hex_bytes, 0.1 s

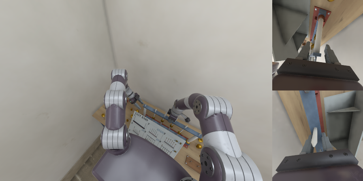R 281 737 324, -1 100 0, -55 -1 -83, 30. L 43 760 472, 63 70 -34, 47 0 88, 50. Base. Camera 974, 0 76 65, 100 0 0

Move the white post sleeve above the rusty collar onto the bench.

8017F878D800800800FFF800800800800800800773800800800
